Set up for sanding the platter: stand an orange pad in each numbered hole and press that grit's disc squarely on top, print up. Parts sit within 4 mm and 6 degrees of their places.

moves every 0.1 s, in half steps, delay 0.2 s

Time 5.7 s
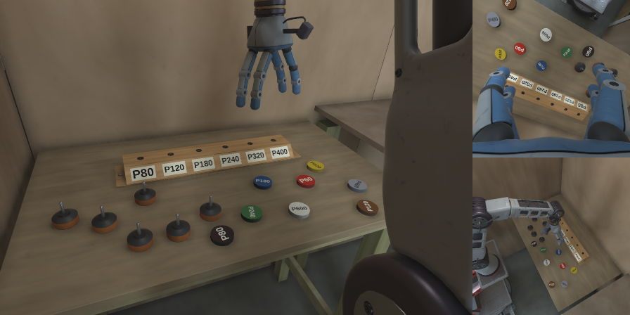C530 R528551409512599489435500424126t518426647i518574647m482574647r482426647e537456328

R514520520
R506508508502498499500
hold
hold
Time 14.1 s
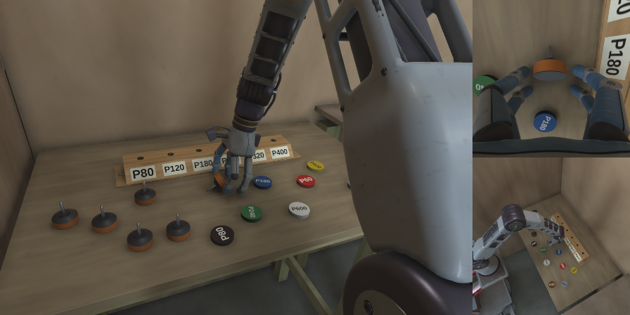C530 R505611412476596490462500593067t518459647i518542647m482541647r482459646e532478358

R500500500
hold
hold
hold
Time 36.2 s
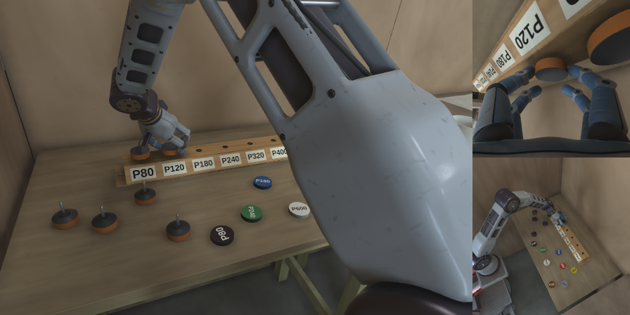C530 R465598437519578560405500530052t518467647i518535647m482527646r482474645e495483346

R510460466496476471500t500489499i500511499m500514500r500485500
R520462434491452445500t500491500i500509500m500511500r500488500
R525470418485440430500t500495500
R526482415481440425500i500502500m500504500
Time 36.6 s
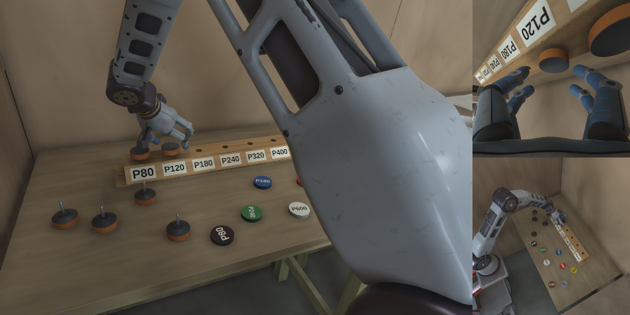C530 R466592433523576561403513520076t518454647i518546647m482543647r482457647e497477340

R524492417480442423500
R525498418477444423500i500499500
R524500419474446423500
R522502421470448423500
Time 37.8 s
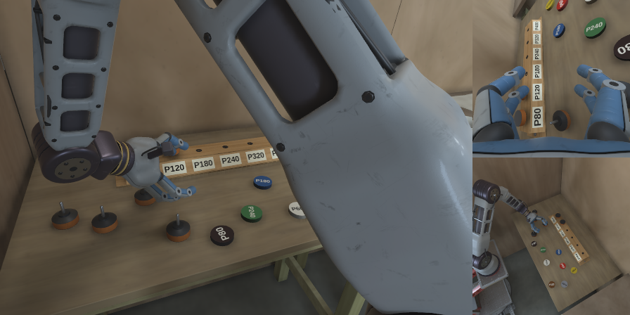C530 R478590385556551566537555426082t518451647i518549647m482549647r482452647e482475319

R501528446464476442500
R501526460472482456500
R501520477483490476500
R499512488492496489500
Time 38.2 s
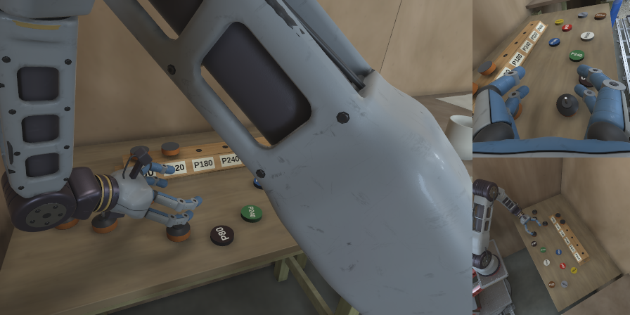C530 R479594372563542565568510427082t518451647i518549647m482549647r482452647e473481315

hold
R500502500
hold
hold
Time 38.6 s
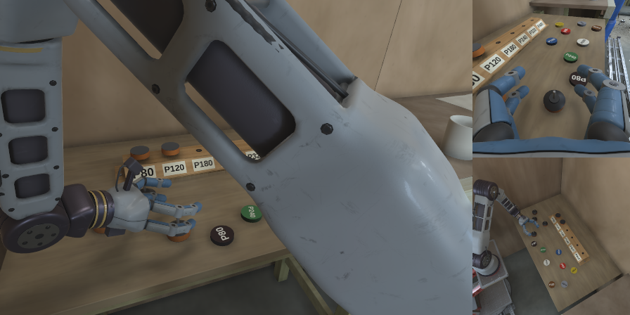C530 R479597370565540565571500429082t518451647i518549647m482549647r482452647e472483314

R501524494t500502500i500499500m500498500r500502500
R503546490t500505500i500496500m500495500r500505500
R501558492t500508500i500492500m500492500r500509500
R501552494t500510500i500490500m500490500r500511500
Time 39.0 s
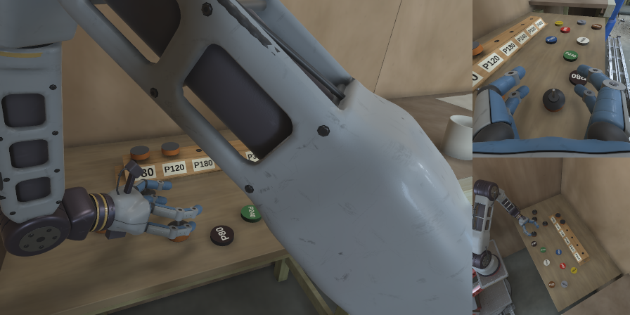C530 R479601369565540565570500429079t518453647i518548647m482547647r482453647e469486315

R499538498t500509500i500489500m500489500r500511500
R500522500t500509500i500488500m500488500r500512500
Rt500509500i500489500m500490500r500505500
Rt500505500i500495500m500495500r500505500
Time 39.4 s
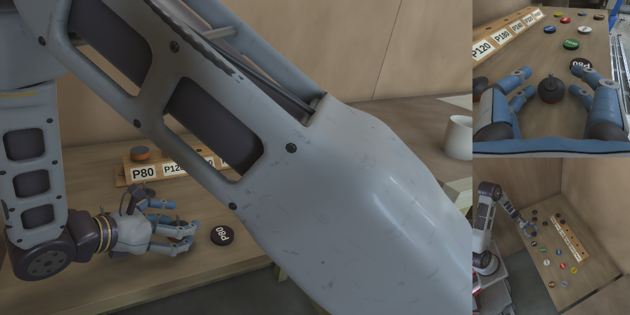C530 R480609368565540565570501429055t518465647i518536647m482535647r482466647e465493316

Rt500501500m500499500r500501500
Rt500502499i500495499m500494499r500507499
Rt500506498i500489497m500488497r500512497
R500496500t500509497i500486496m500485496r500516496
R500478500t500507498i500490497
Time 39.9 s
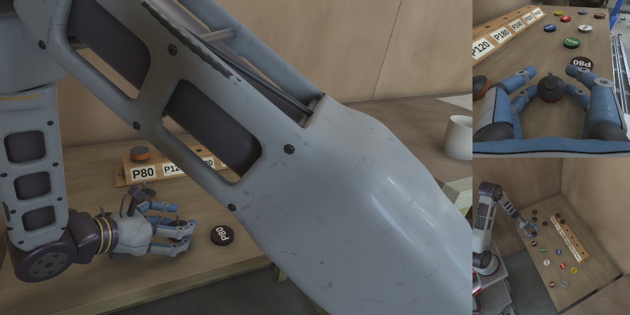C530 R480609368565541565570501429042t518471646i518528647m482531647r482469647e465493317

R504458502505504507500t500497502i500507502m500497500r500503500
R511444509522520531500
R519440521539534555500t500495502r500504500
R523454525549546568500m500495500r500505500
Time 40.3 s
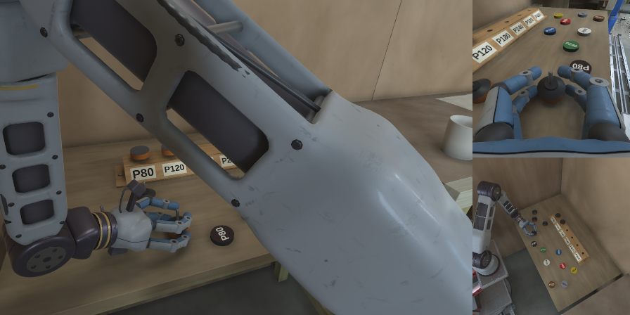C530 R480604369565541564569505428031t518475646i518522645m482531647r482469647e469486316

R521472527551550572500
R520490528551554572500m500494499r500506499
R517496527550556570500m500493499
R515504528549558568500r500507499
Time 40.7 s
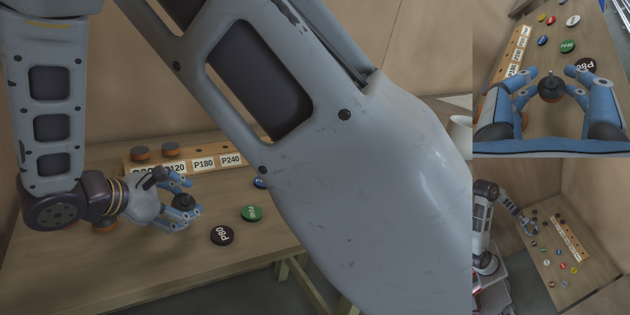C530 R485596374562552559521561423040t518472647i518528647m482531647r482469647e480476318

R512508528549560568500m500492498r500507499
R509510530547564567500m500491498r500508499
R505510531546566565500
R504508534547570562500m500491498r500509498
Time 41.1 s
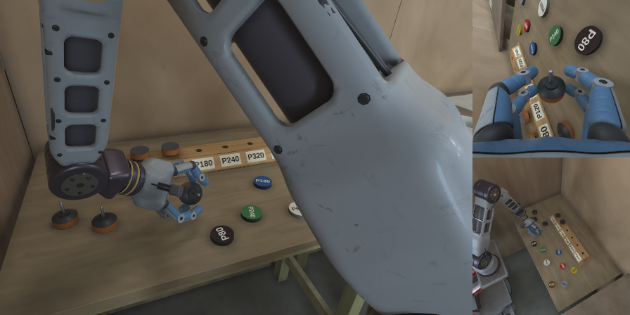C530 R487597379558561553466578447040t518472647i518528647m482531647r482469647e486473323

R503508535546572561500m500490498
R499508537543574560500r500510498
R501510539542576559500m500489498
R500512542541578557500r500511498
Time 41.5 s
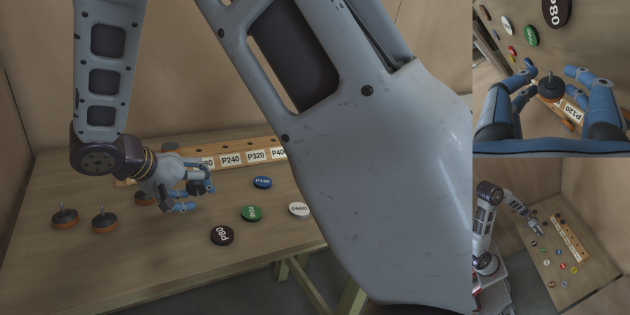C530 R488599386554570546421561501040t518472647i518528647m482531647r482470647e491473328

R500516544540580553500m500488497
R500526544538578549500r500511497
R500536542531572544500r500512497
R501538526520546528500m500487497
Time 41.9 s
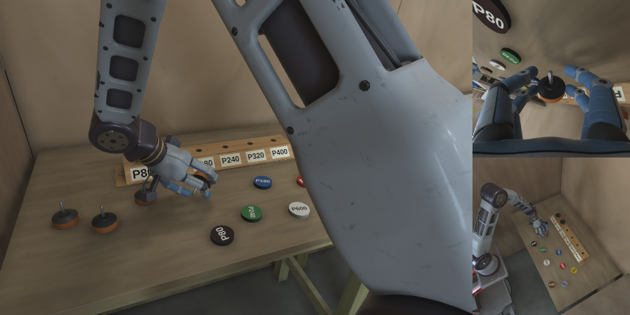C530 R487603394549578538422520559040t518472647i518528647m482530647r482470647e494474334

R501530512508520511500r500513497
R500518500
R498508501m500486497
Rr500514496
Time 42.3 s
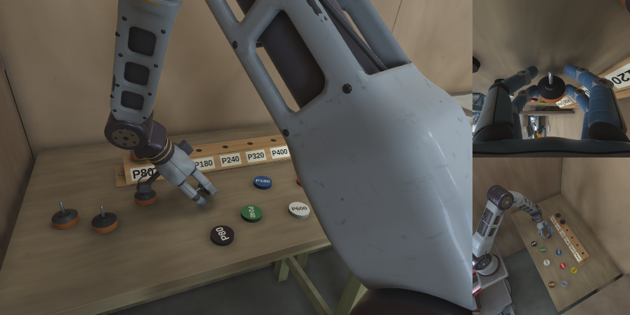C530 R487610399546582534440500580040t518472647i518528647m482530647r482470647e494478339

Rm500485496
Rr500515496
hold
Rt500498500i500503501m500486497r500513497
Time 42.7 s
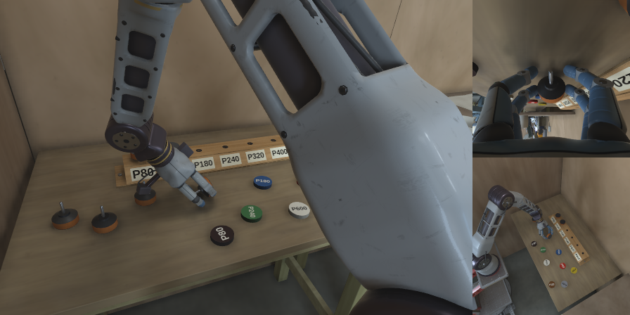C530 R487610399546582535440500580040t518472647i518527646m482530647r482470647e494479339

R500502500t500494500i500508500m500490497r500509497
Rt500491500i500513500m500494497r500505498
R500504500t500490500i500518500m500500498r500500498
Rt500492500i500517500m500502499r500498499
Rt500494500i500514500m500504500r500497500
Rt500495500m500505500r500496500
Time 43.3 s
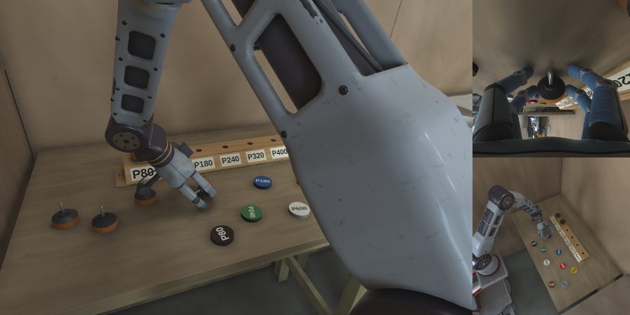C530 R487610399546582535440500580063t518461647i518540646m482532645r482468645e494479339

R501502502m500507501r500493501
R503500500498500501500i500503500m500507501r500493501
R505498504493500510500i500501500
R509498506483500522500t500501500i500499500
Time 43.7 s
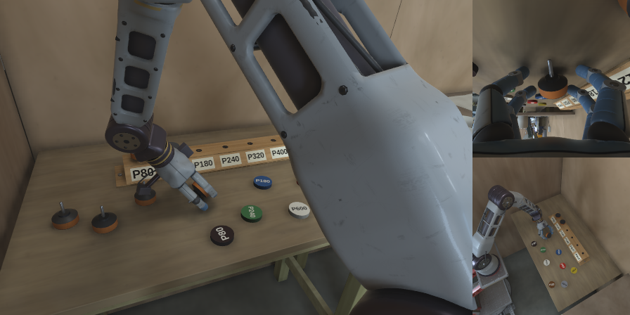C530 R487610399546582535440500580074t518457647i518547646m482537646r482463646e494478339

R514498510475500530500t500502500i500496501
R517498510471500538500i500494501
R515498511469500542500i500494500
R514500512470500541500i500496500
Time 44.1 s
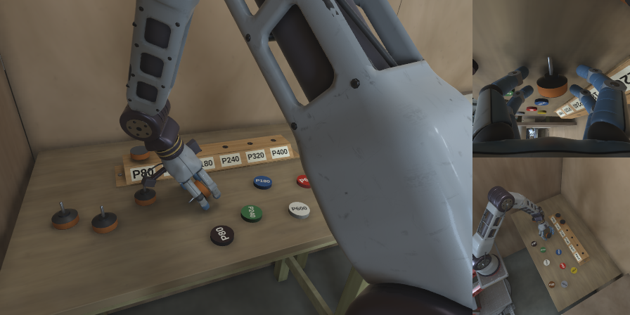C530 R489610400532592524439501580072t518458647i518546646m482540646r482460647e504474341

R511502512469500539500
R513500511471500538500
R513500511472498540500
R511502509472498540500
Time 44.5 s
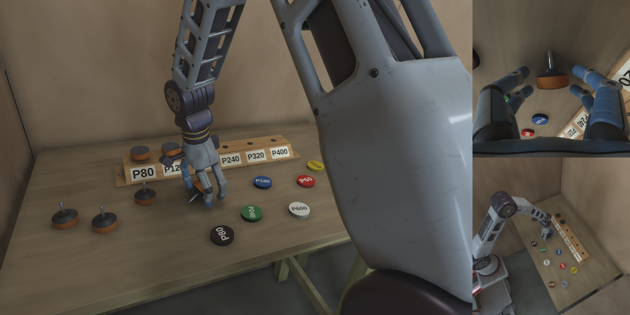C530 R491610402505600503440500580067t518458647i518541647m482541646r482459647e515473347

R509502509474500533500
R506502505480500527500
R502500503487500516500
R501502502494500509500
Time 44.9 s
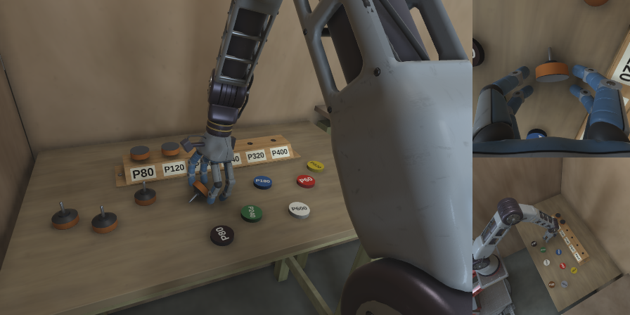C530 R493611403481597485440500580067t518458647i518541647m482541646r482459647e524477355

hold
R502500499
hold
hold
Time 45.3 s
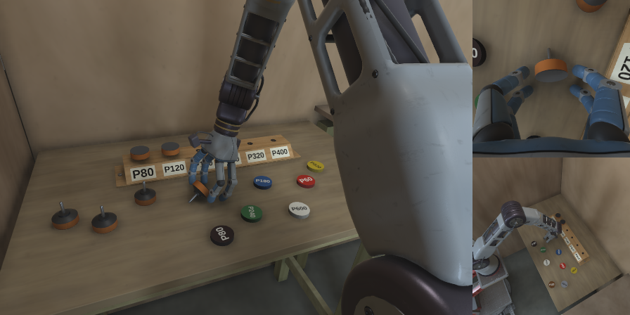C530 R493611403476595482440500580067t518458647i518541647m482541646r482459647e525478356

R500498503500490500500t500503500i500496500m500496500r500504500
R501498504500480500500t500507500i500493500m500493500r500507500
R501500504500484500500t500510500i500490500m500490500r500510500
R500500503t500511500i500490500m500494500r500505500
Rt500505500i500495500m500495500r500505500
